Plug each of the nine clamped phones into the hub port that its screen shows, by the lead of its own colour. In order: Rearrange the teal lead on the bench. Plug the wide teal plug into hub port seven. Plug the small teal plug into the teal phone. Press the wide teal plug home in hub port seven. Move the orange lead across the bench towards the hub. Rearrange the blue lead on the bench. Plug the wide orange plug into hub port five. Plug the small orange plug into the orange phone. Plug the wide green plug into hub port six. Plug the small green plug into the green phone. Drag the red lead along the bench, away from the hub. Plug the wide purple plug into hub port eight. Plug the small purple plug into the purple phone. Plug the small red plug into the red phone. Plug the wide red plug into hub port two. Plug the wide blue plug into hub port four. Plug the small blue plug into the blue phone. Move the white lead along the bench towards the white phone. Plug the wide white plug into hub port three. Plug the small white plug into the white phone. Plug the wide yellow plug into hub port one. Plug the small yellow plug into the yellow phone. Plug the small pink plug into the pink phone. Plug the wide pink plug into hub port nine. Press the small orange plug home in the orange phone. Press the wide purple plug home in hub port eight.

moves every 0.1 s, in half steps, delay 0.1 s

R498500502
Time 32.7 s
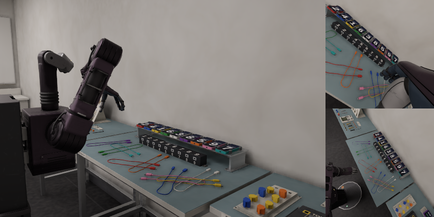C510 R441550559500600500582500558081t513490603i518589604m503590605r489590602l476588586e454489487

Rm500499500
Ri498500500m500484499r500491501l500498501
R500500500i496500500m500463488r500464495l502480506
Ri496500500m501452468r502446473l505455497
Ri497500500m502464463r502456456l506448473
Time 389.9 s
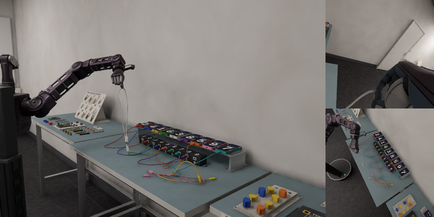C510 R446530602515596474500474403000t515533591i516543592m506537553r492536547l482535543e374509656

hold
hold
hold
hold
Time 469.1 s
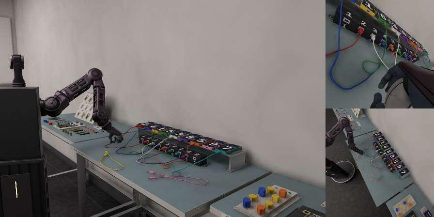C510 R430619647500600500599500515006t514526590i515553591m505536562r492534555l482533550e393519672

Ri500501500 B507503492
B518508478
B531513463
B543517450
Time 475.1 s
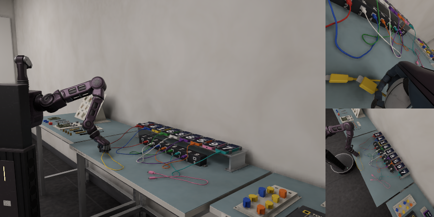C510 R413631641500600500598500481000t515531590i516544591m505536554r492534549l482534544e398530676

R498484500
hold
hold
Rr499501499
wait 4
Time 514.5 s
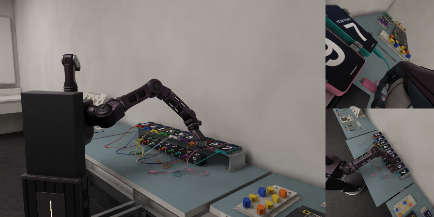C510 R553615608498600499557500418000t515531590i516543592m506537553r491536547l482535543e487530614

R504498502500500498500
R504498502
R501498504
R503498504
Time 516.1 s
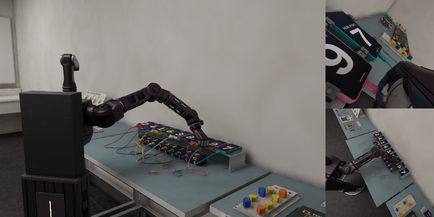C510 R557615611499600499557500418000t512532590i516544592m506537553r491536547l482535543e487537617

hold
R501498506t504513492i503487490r500500501
R494498499t503506496i501496495m500500504l500500501
R494498497t502496500i499506499m500499508r500499505l500499504
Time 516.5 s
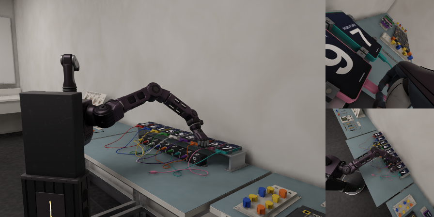C510 R556615611499600500558500418000t513532590i516544592m506537554r492535547l482535543e486535617

R492494499500502500500t502493501i499510500m500499506r500498508l501498504
R483476494500514500500t502492501i499510501l500499503
R469462488500530500500m500500502l500500502
R454472482498548500500t500498500i500502500m499501503l500500501
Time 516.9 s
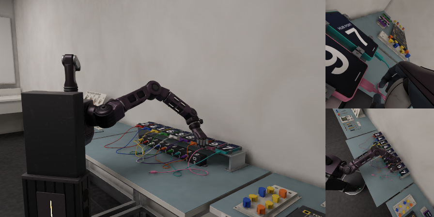C510 R553611610499600500549500413008t515524591i515555592m506536560r492533555l482534547e484532618

R440490479498562500500l500500501
R436502478500568500500l500500501
R436506476500572500500l500500501
R435506474500572500500l501499502
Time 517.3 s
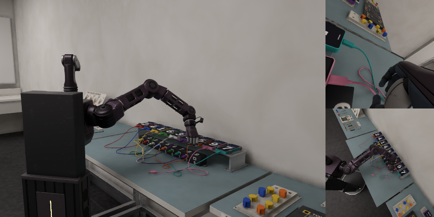C510 R541610605500600500502500400009t515524590i515555592m505537562r492533555l482534548e481532620

R436506476500570500500l500500501
R434506476500570502500l500500501
R437504474498570502500l500500501e510492487
R438504476500570500500
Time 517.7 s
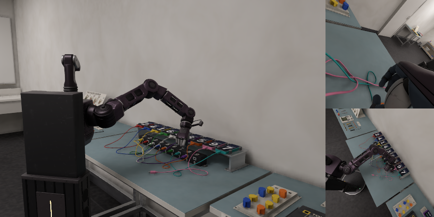C510 R528612600500600500453499412009t514524590i515555592m505537562r492533555l482533550e481531619

R436506476500570500500
R436506476500570500500
R440506477500568502500
R450506478500568502500e520480466
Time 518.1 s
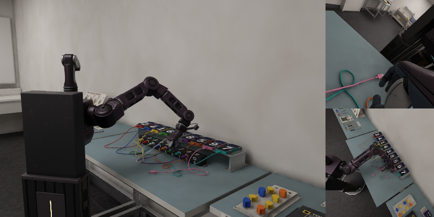C510 R515613595500600500415500447009t514524590i515555592m505537562r492533555l482533550e483528616

R460504479500568500500e526472451
R466504482500568500500e530470439
R468504484500568500500e525476445
R473504487500568500500e516490468
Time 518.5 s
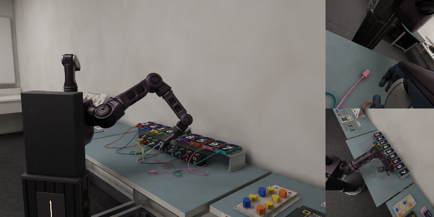C510 R507614591500600500400500496009t514524590i515555592m505537562r492533555l482533550e488521605

R475504487500570500500e513498479
R479504487500568500500e513494475
R480504485500568500500
R480504485500568500500
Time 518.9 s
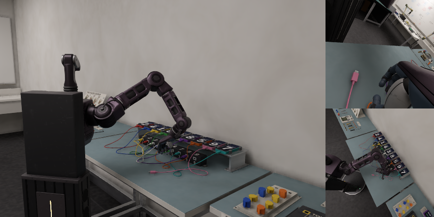C510 R503615589500600500411500546009t514524590i515555592m505537562r492533555l482533550e490520600

R479506487500568500500
R481506488500568500500
R481506488500568498500
R479508487500568498500
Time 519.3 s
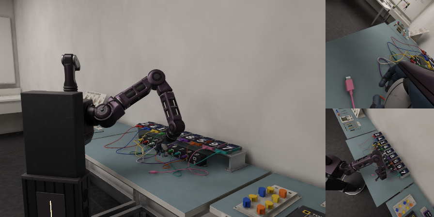C510 R499617586500600500446500584009t514524590i515555592m505537562r492533555l482533550e492517594

R479512487500568500500
R481520488500564500500
R483530488500558500500
R489542493500540500500
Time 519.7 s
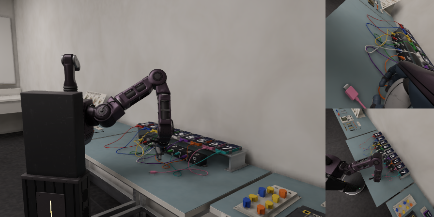C510 R496621583500600500490500600009t514524590i515555592m505537562r492533555l482533550e495518587

R492550497500522500500
R496534500500508500500
hold
hold
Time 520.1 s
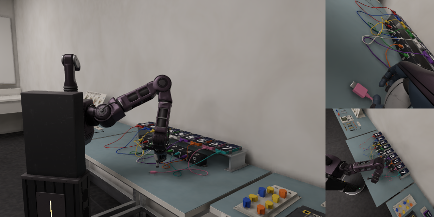C510 R495629582499600500500500600009t514524590i515555592m505537562r492533555l482533550e499524583

hold
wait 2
R500500502
hold
hold
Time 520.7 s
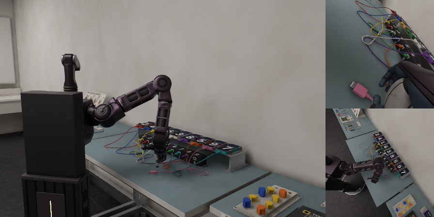C510 R495628583500600500500500600009t514524590i515555592m505537562r492533555l482533550e499524584

hold
R498514502
R496530503
R496536503
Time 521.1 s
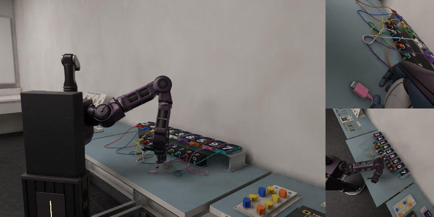C510 R495632583500600500500500600009t514524590i515555592m505537562r492533555l482533550e501526582

R496534501
R496526501
R498520502
hold
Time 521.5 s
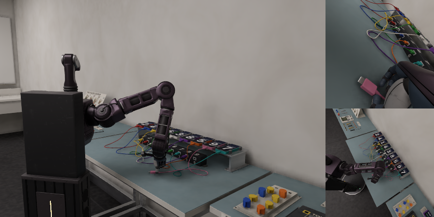C510 R494638583500600500500500600009t514524590i515555592m505537562r492533555l482533550e504532580

R498504500
R498500500
hold
Rt500505500i500495500
hold
Ri500495500
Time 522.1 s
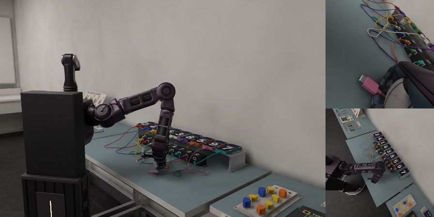C510 R494638583500600500500500600006t514526591i515553591m505537562r492533555l482533550e504532579

Ri500495500
Ri501495500
Rt500501500i501495500
Rt500503500i501495500
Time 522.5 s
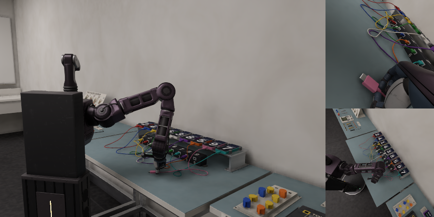C510 R494638583500600500500500600000t515529591i516547592m505537562r492533555l482533550e504532579

Rt500504500i500496500
Rt500503498i500498498
Rt501510495i501491495m500500498r500500498l501500498
Rt502515491i503486491m500500497
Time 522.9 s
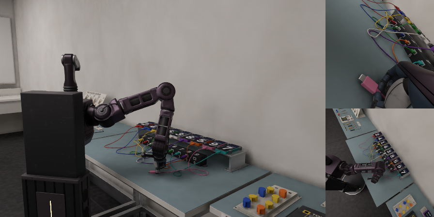C510 R494638583500600500500500600000t514530591i516545592m505537562r492533555l482533550e504532579

Rt502515491i502485490r500500497
Ri500487491m501500497l501500498
Rr500500498
R498502502m500500497r500500498l500500498
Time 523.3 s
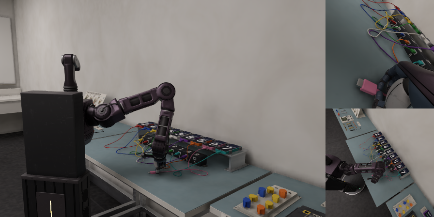C510 R494638583500600500500500600000t513532590i516544591m505537559r492533553l483533548e504532579

Rr500500498l500500498
R498500500
R498490500i503486491m500500498r500500498l500500498
R498478502
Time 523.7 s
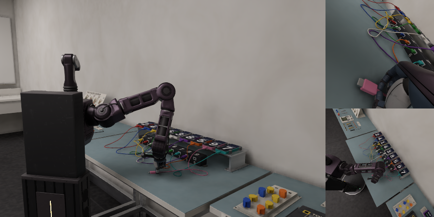C510 R494638583500600500500500600000t513532590i516544591m505537556r492533550l482533546e504532580

R498468502
R498464500t504515491i503486490m500500498r500501499l500501499e483468510
R498466500e483470508
R500472502e487476508
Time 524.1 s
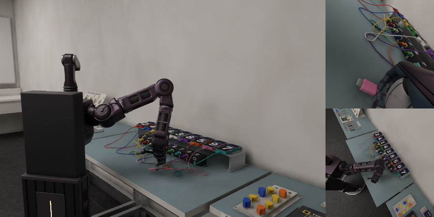C510 R494631583500600500500500600000t513532590i516544592m505537554r492534549l482534544e500525582

R498484502
Rm500501499r500501499l500501499
hold
hold
R502472500500490500500
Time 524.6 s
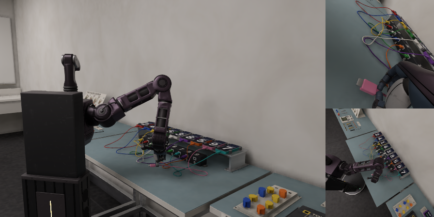C510 R494629583500600500500500600000t513532590i516544592m505538553r492535548l482535543e499524583

R504446502500478500500r499501499
R507450505500460500500
R511466505500446500500
R515482506498440500500
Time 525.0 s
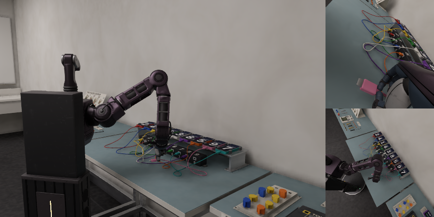C510 R496620584500600500478500598000t513532590i516544592m505538553r491536547l482535543e494517589

R513488506500440500500
R511492505500440500500
R511494505500440500500
R513494508500438500500
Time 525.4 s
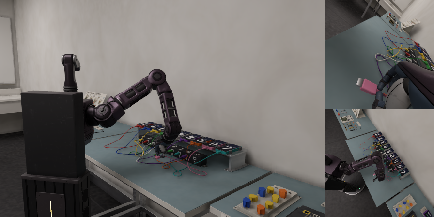C510 R499617585500600500438500579000t513532590i516544592m505538553r491536547l481535543e492518594

R513496508500438502500
R511498505500440502500e498512516
R511500505500440500500e502504498
R512498503500440500500e500502502
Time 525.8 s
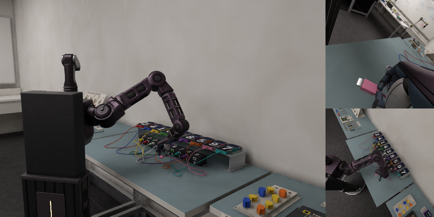C510 R502617586499600499410499544000t513532590i516544592m505538553r491536547l481535543e492520597

R512498503502440500500
R511498505502440500500
R511500505500440500500
R511500505500440500500
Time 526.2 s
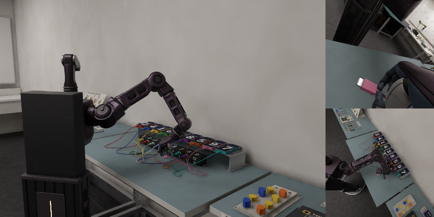C510 R505617587499600500400499499000t513532590i516544592m505538553r491536547l481535543e490521602

R511500505500440500500
R512498503500440500500
R512498503500440500500
R512498503500440500500
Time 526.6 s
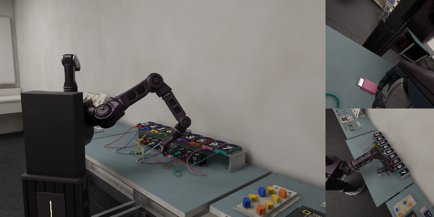C510 R508617588498600499410498456000t513532590i516544592m505538553r491536547l481535543e486523608

R512500503502440502500
R512500503502440502500
R514500504500440500500
R514500504500440500500
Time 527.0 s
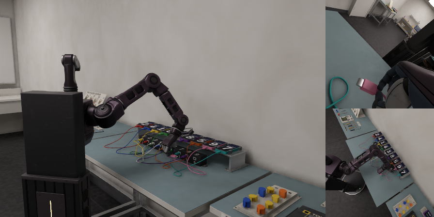C510 R511617589497600499439498421000t513532590i516544592m505538553r491536547l481535543e482523614

R514500504502440500500
R515502506502440500500
R517504506502440500500
R521506509502438500500
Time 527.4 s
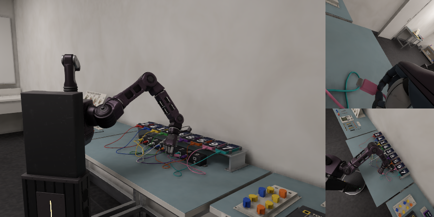C510 R515618590497600499479498402000t513532590i516544592m505538553r491536547l481535543e477522617

R525510511502440500500
R534520518502442500500
R543530525500446500500
R552538535500460500500
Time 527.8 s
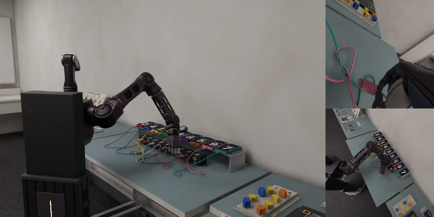C510 R522621593497600499523500403000t513532590i516544592m505538553r491536547l481535543e476525621

R555540541502474500500
R548532536502486500500
R535520528500494498500
R522510519500498498500
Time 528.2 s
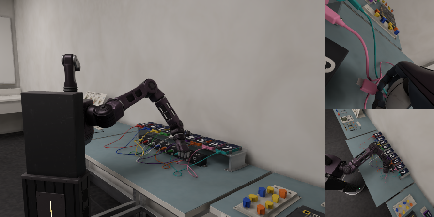C510 R533629601496600498540500408000t513532590i516544592m505538553r491536547l481535543e481534621

R512506514
R505502507
hold
hold
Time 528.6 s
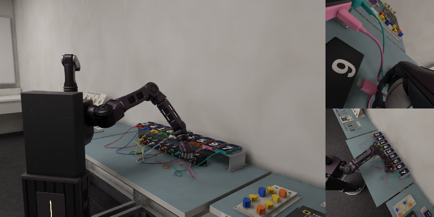C510 R535630604497600498540500409000t513532590i516544592m505538553r491536547l481535543e482536621

R498498498
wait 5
R498498500502496498500
R500498502502494496500
R501498504503494494500
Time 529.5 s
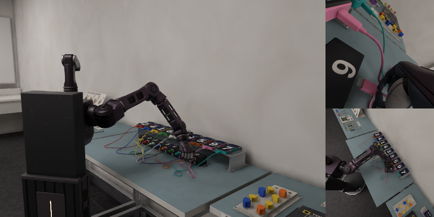C510 R536630604497600499542500409000t513532590i516544592m505538553r491536547l481535543e481535622

R503498506
R503498504
R503498504
R503498504
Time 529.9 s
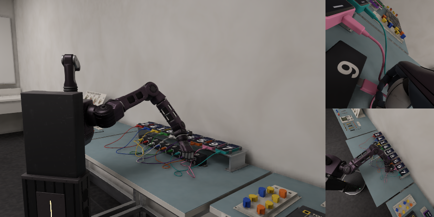C510 R537630605499600500544500410000t513532590i516544592m505538553r491536547l481535543e481536622

R505498505
R505500505
R505500507
hold
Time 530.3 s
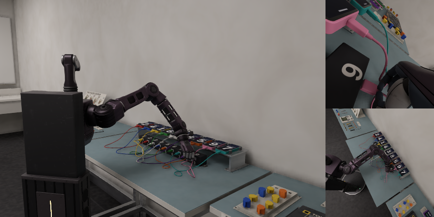C510 R538630606499600500544500410000t513532590i516544592m505538553r491536547l481535543e482537622

hold
hold
R503500504
R507500509
R509500511
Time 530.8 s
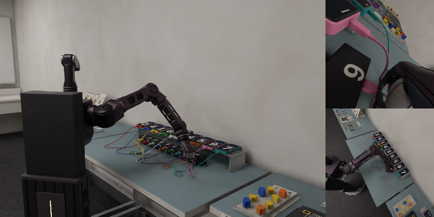C510 R538630607499600500543500410000t512532590i516544592m505538553r491536547l481535543e482537622

R508498513
R508498513
R508500513
hold
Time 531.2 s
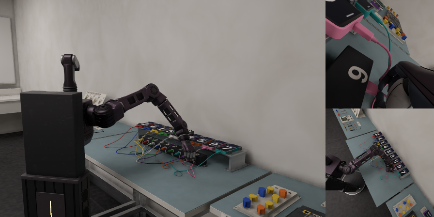C510 R540630608499600500543500410000t511532590i516544592m505538553r491536547l481535543e482538622

hold
hold
R500500504t505512494i502488492m500500501r500500501
R492498497t504499499i500502498m500499504r500500503l500500502
R492498497t502485502i498518500m500498507r500498507l501497504
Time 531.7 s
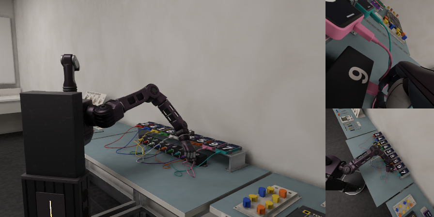C510 R539630607500600500543500410000t511532590i516544592m505538553r491536547l481535543e482537622

R494492499t501479501i497523500m500499506l501497505
R496460500t500479500i497522500m500500505r500499503l501498505
R495422495t499488499i498511499m500500504r500500502
R484398486t500496499i499503499r500500502
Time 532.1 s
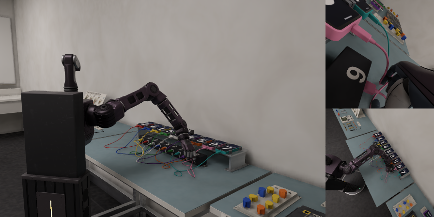C510 R539625608500600500544500410027t513512591i513567592m505537560r491534553l482532549e480530620

R467398472
R443426453t500501500i500499500
R427460437
R431482441
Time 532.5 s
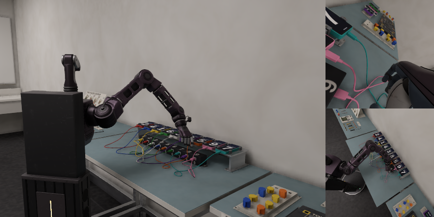C510 R530607600500600501544501410029t513511591i513568591m505536563r491534555l482532550e470514617

R443488453
R467494474
hold
hold
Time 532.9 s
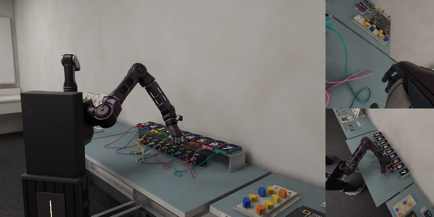C510 R521605591500600501544501410028t513511591i513568591m505536563r491534555l482532550e465510616

hold
hold
R498498500500500498500
R502500516500496498500t501510500i501488501
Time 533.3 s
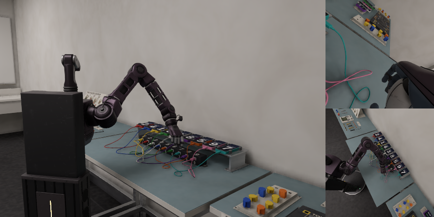C510 R521605592500600500544500410028t513511591i513568591m505536563r491534555l482532550e465510616

R511506546500492498500t502512500
R519510575502486498500i502489500
R523514595502482496500t501506500i501495500
R521526591502484496500
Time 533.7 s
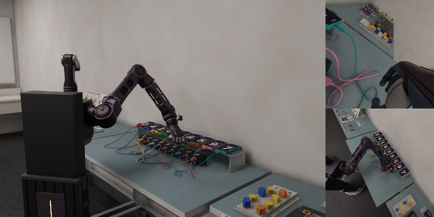C510 R524607603501600501550500414011t514522591i515556592m505536563r491534555l482532550e464514621

R517546571502488496500t499497500i500498499
R511560544502492498500t500499498i501493497m500500498r500500499l500501499
R504560519t500501500i500499500m500501500r501500500l500501500
R500542502t501505498i501496498m500500499r500500499
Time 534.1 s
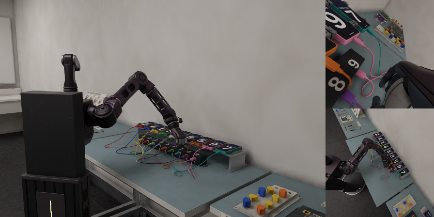C510 R528617617503600502557500418009t514522590i515551590m505536562r491534555l482533549e467525627

R497518496t500502500i499504501m500500501r500500501l500500501
R496504498
Rt500499501
hold
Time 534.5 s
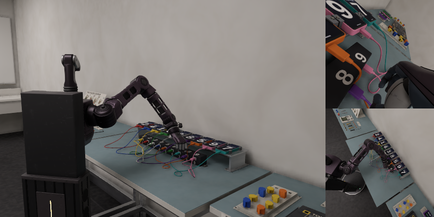C510 R528621617503600502557500418008t514525590i515554591m505536562r492534556l482533550e467527628

R504498502500498500500
R511498507498496502500
R516500514498494502500
R520502517498494502500
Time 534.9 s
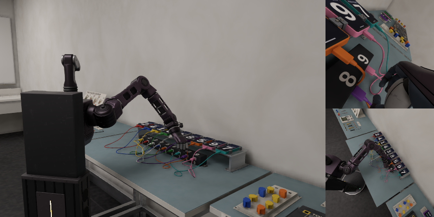C510 R530621619502600501559500419008t514525590i515554591m505536562r492534556l482533550e469528627

R522502517498496502500
R520500517498496502500
R518500516e510516501
R513500512e506514503
